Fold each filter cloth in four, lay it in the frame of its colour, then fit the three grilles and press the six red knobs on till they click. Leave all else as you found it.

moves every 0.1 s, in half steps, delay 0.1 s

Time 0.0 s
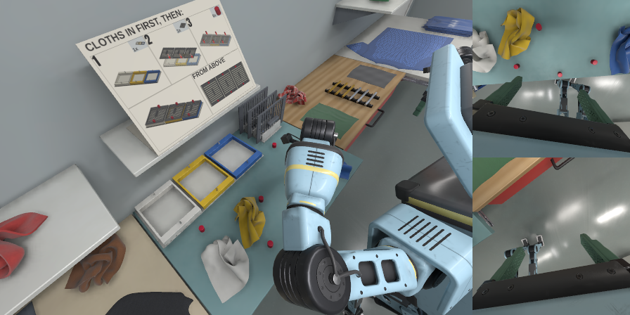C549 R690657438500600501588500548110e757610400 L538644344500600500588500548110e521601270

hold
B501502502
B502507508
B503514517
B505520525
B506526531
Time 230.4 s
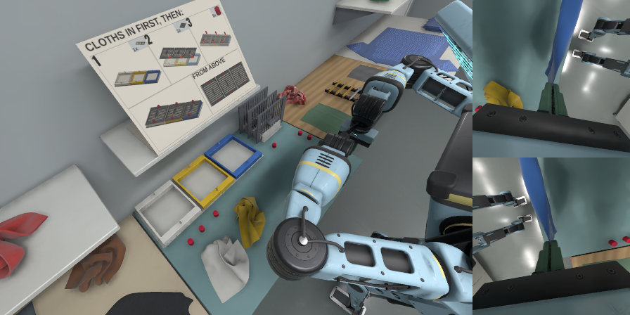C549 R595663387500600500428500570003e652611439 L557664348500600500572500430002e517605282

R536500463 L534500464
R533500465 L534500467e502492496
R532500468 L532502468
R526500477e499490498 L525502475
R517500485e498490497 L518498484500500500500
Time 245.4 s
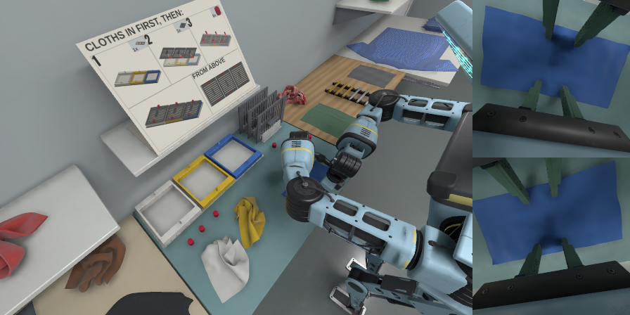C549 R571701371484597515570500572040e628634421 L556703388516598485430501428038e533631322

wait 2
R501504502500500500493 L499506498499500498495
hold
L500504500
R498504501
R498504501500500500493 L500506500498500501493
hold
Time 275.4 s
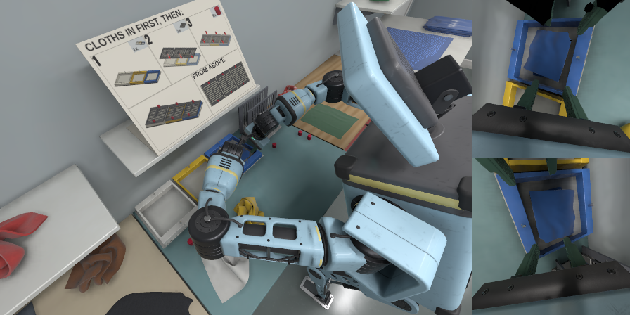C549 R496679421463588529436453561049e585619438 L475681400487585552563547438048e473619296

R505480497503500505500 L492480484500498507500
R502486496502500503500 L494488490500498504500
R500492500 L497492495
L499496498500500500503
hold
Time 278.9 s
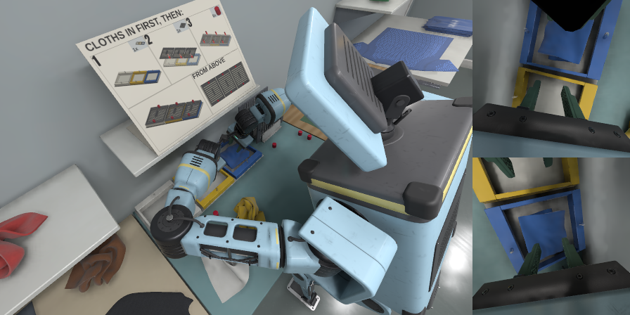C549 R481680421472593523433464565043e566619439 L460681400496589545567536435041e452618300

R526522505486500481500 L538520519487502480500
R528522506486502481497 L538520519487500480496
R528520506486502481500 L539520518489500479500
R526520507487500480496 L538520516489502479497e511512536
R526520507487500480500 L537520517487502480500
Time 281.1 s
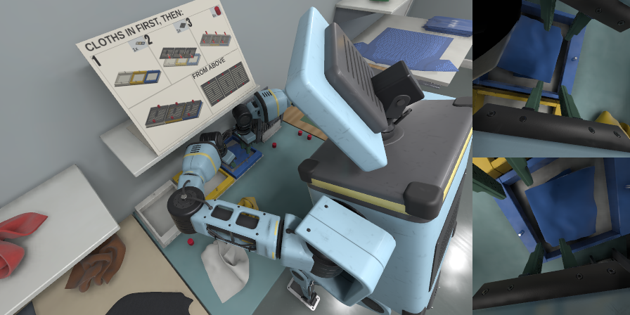C549 R493689423501600501444499583032e567625439 L475688403523594524572500430031e456624314

R501496497499536506500 L488492465493500507500
R502496496499536506500 L488490465493500507500e493480481
R502496496498536504500 L488488465493500504500e493480481
R501496497498536504500 L489490467493500504500
R501496497499536503500e505494504 L486490466494500506500
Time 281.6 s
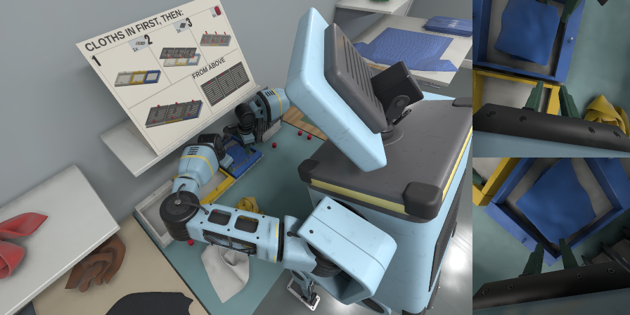C549 R493688422497600500475499597032e569626441 L472686393518597518572500430031e454620308

R501498497499536503500 L489490467494500506500
R499498498500534504500 L489490467493500507500
R497502502499534506500 L492490468492500505500
R492502510501536506500 L494488468493500504500
R488504515501536506500 L497490469494500506500
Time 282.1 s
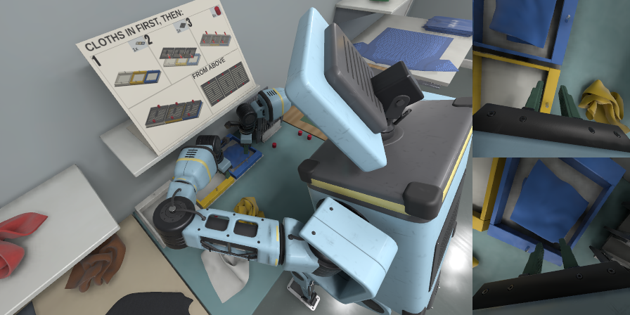C549 R492687423492600502512499599032e571626442 L469683384512599512572500430031e452616301

R485504517503536508500 L499490468494500506500
R484504519504536507500e496496498 L502490468494500506500
R483506522504534507500e492496495 L502488468494502506500
R483506522504534507500 L502488468493500504500
R482506521504536507500 L502488468493500504500
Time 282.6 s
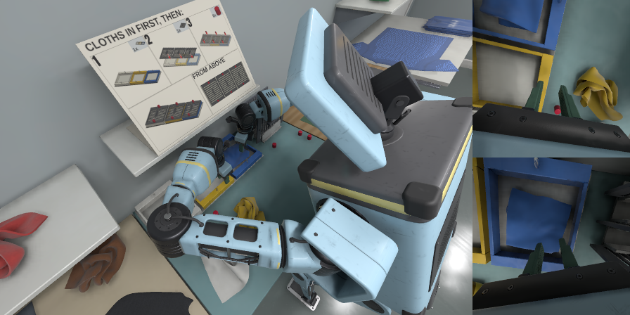C549 R488689428487599508545498589032e570626441 L469680375506600507572500430031e452613296

R483506522504536507500 L503490467494500506500
R483506522504534507500 L502488468494500506500
R484508519504532507500 L502488468493500504500e500484486
R483512522504530507500 L503488470495500503500
R484516524503524505500 L504488469498500504506
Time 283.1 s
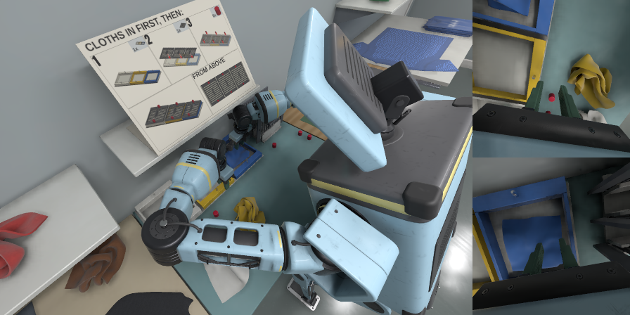C549 R483691434485598516571499570032e567628439 L470676366502600502572500430031e452609291

R483524522502516503500 L505488471497500502500
R482528521502508503500 L507488474498500501509
R486526518501504502500 L508492479
R490520514 L505494485
R494512506 L502496492
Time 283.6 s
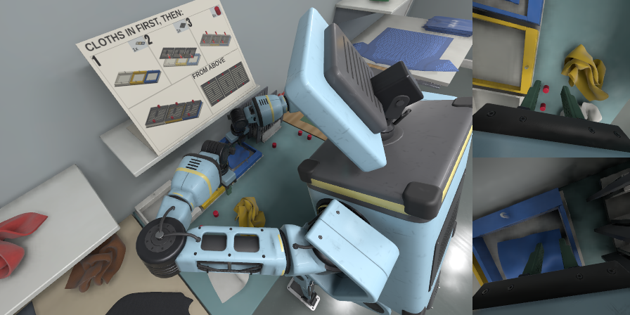C549 R479698439485597518577500564032e564632435 L471674360500600501572500430040e452608285

R498504504500500500497 L502498496
R498502501500500500496
L500500500
R500502500500500500503
hold
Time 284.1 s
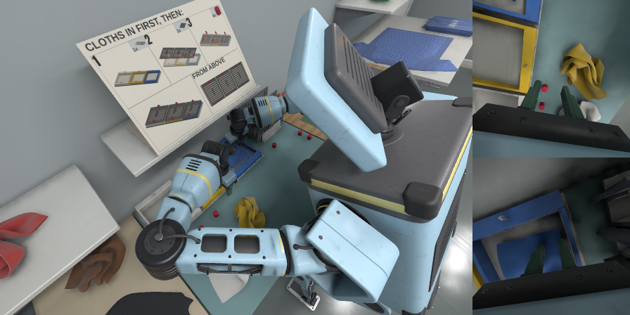C549 R479698440485597518577500564031e563632434 L471673359500600501572500430040e452608285

R500500500
hold
hold
R500502500
hold
hold
R500504500
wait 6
R498504501
hold
R500504500
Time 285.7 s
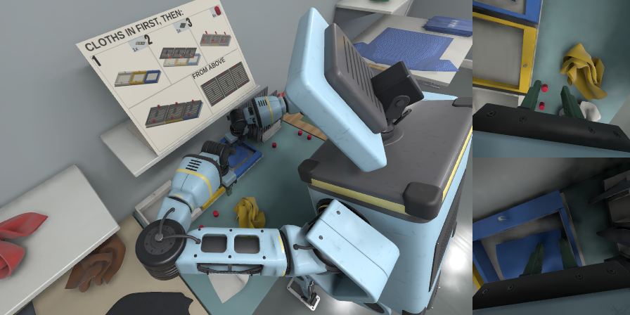C549 R479698440485597518577500564031e563632434 L471673359500600501572500430040e452608285

hold
hold
R500504500500500500493
hold
hold
R500504500500500500504
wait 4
R501504502502500499504
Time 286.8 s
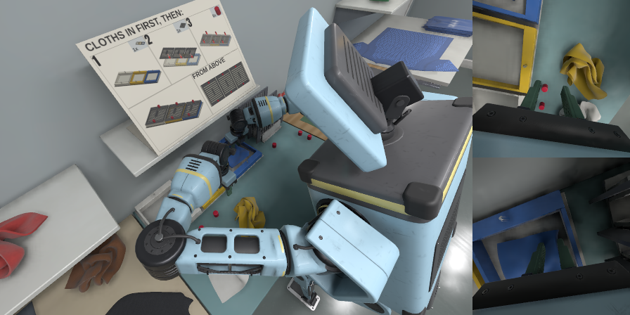C549 R479698440484597518577500564025e563632434 L471673359500600501572500430040e452608285

hold
R500504500500500500506
hold
R503504501499500498504
hold
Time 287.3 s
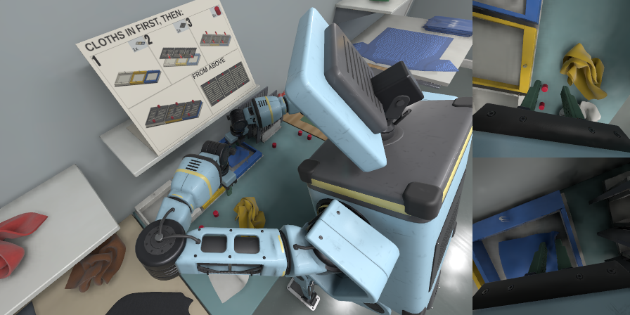C549 R479698440484597518577500564013e563632434 L471673359500600501572500430040e452608285

R500506500
hold
R502504499500500500492
hold
R501504502502500499503
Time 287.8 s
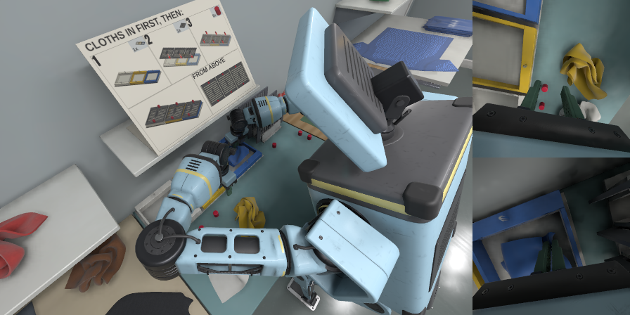C549 R479698440484597518577500564006e563632434 L471673359500600501572500430040e452608285

hold
R500504500500500500495
hold
hold
hold
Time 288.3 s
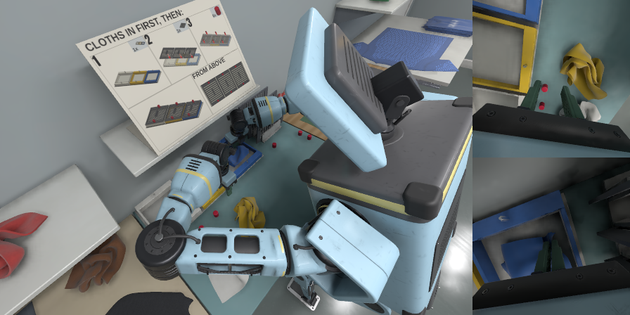C549 R479698440484597519577500564005e563632434 L471673359500600501572500430040e452608285

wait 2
R500502500
hold
R502500499
R501496497
R501490497
R499484494
R499478494
R500476493
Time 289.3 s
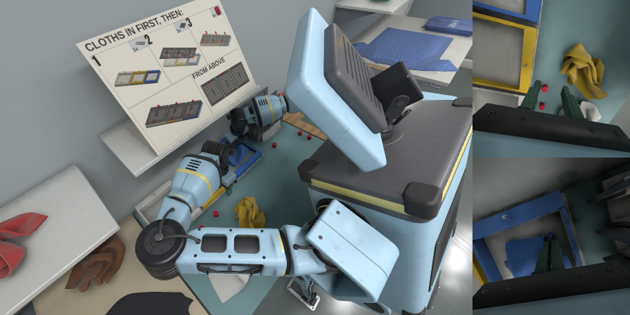C549 R479696439484597519577500564004e563631435 L471673359500600501572500430040e452608285

R500476493
R500478493
R499480494499500498500
R499482494
R499484494
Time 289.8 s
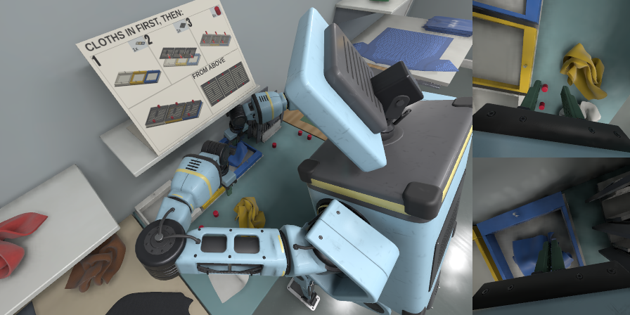C549 R479690437485597518577500564004e563628435 L471673359500600501572500430040e452608285

R500490496
R500494500
R500498500
hold
hold
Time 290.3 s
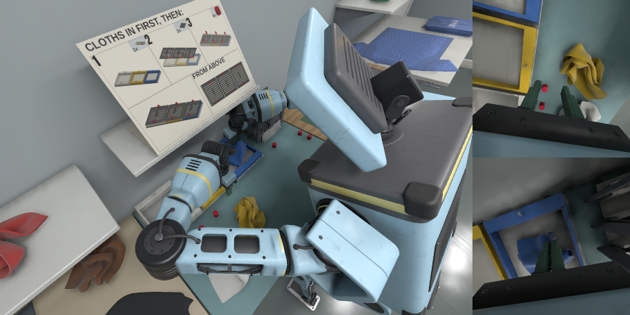C549 R478687436485597518577500564004e563627435 L471673359500600501572500430040e452608285

hold
R502500499
R502498496
R505494492501498502500
R510488486504498502500
R518480477505496504500
R523472469506494506500e524478523
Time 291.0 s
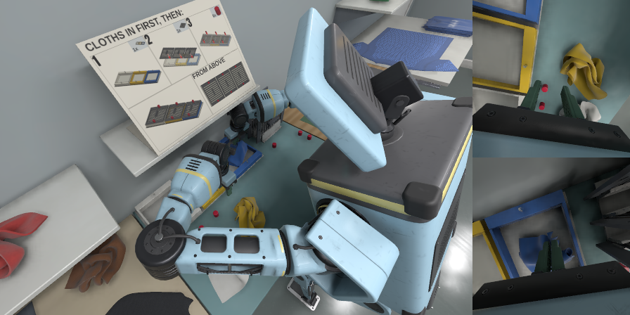C549 R480686434483597520576499565004e565626437 L471674359500600501572500430040e452608285

R527468464507494507500
R530468460507494507500
R530468460506494506500
R528466461506496506500
R530466460506496506500
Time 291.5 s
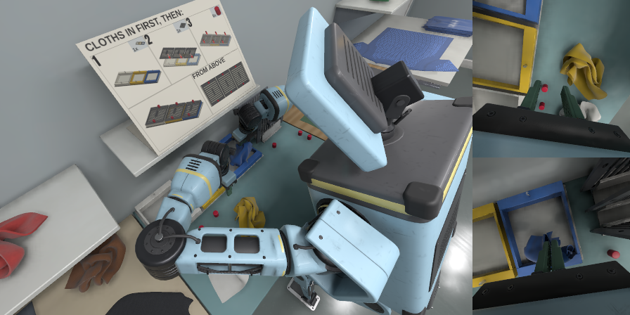C549 R489676423475593526572500570004e571620443 L471674359500600501572500430040e452608285

R533466463504494502500e511476510
R534466464e510474508
R535466466495498496500
R538464467493498493500
R541466467491500489500
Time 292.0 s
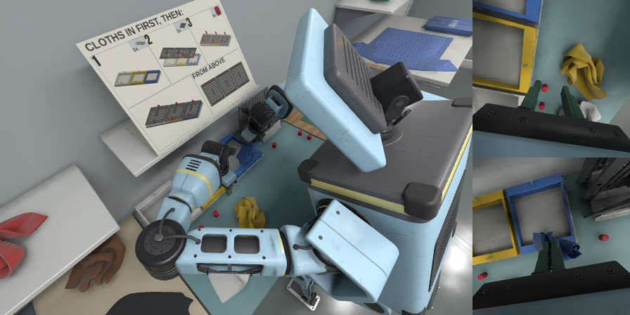C549 R497667414474593525569500572004e574615445 L471673359500600501572500430040e452608284

R541466467491500489500 L500500500
R542466469489500490500
R542466469489500490500
R542464469491500489500e506480501
R540466470491500489500e504478500
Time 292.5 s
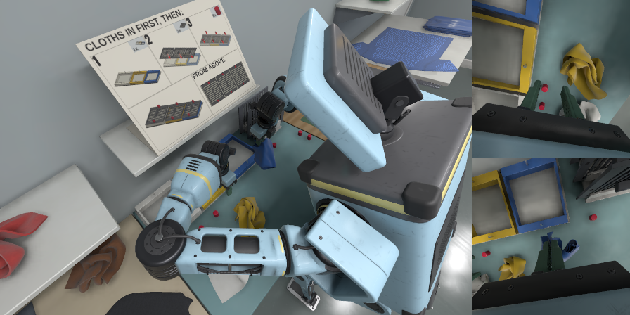C549 R510657404484597516569500572004e577610446 L471673359500600501572500430040e452608284

R537470472491500489500e506482501
R528478478492500491500
R519484486494500494500
R511490491
hold
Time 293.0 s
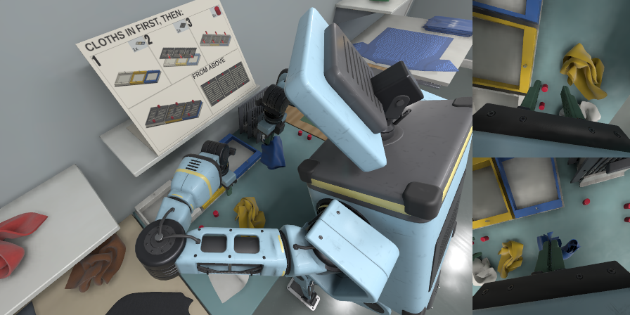C549 R517651399490599510569500572004e578607447 L471673359500600501572500430040e452608285

hold
R500500500
hold
hold
B498498500
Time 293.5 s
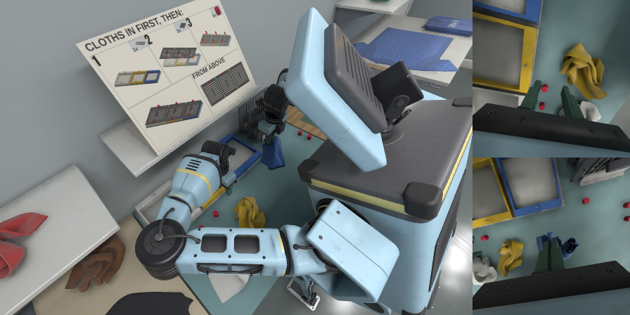C549 R517651399490599510569500572004e578607447 L471673359500600501572500430040e452608285

B491494500
B481488500
B470481500
B462475500
B456470500
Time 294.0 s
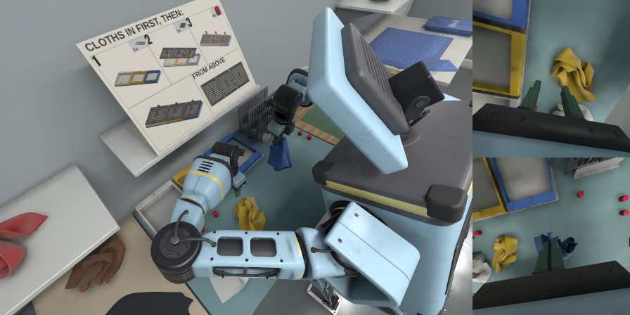C549 R528651397490599510569500572004e586607445 L482674357501600500572500430040e460608283

B451467499
B449466499
B449467500
B451468500
B454470500
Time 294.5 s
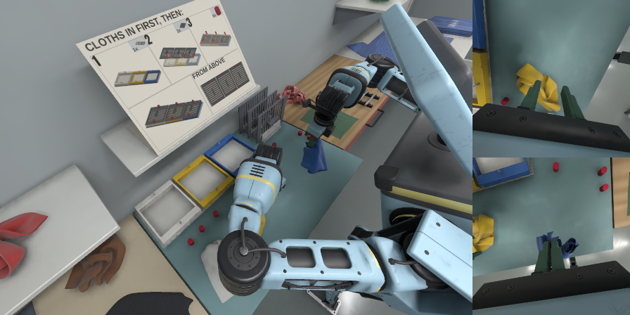C549 R561651391490599510569500572004e618607439 L515673351500600501572500430040e491608277

B460474500
B468479500
B477485500
B487491500
hold
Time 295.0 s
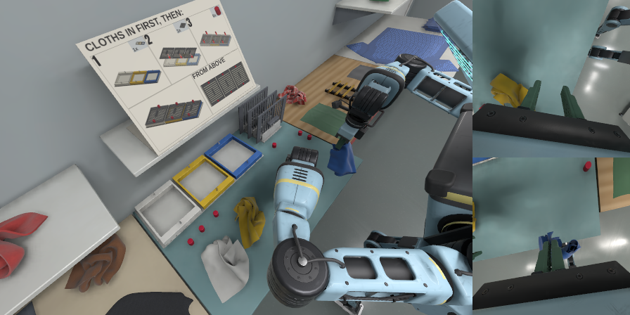C549 R582651387489599510569500572004e641607435 L537673347500600501572500430040e515608273

hold
hold
hold
hold
hold
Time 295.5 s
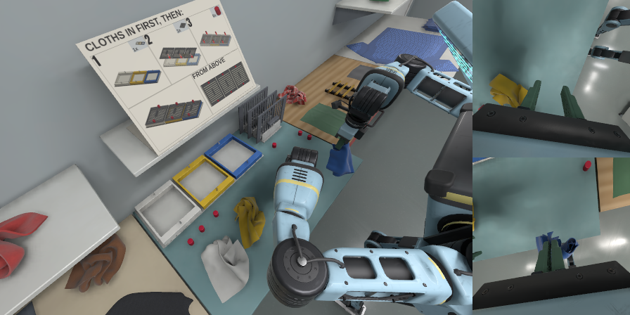C549 R582651387490599510569500572004e642607435 L536673347500600501572500430040e516608273

hold
hold
hold
R502498499500498500500
R502492496499494498500
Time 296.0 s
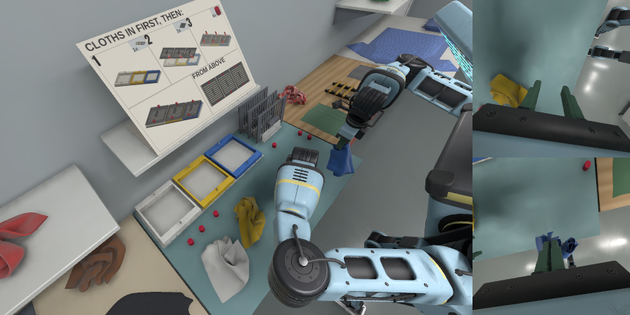C549 R582651387490599510569500572004e643607434 L536673347500600501572500430040e516608273

R505486492499488498500
R506478487498480497500
R510470482497474495500
R511466479499470494500
R512464478499468494500
